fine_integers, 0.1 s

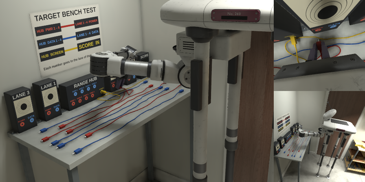R 776 -142 897, 44 0 -90, -1 -100 0, 15. Base. Camera -333 999 1450, 61 -71 -35, -77 -63 -7
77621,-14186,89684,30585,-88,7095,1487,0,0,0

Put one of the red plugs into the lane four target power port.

79080,-14630,89684,30577,-98,7103,0,-2,0,0
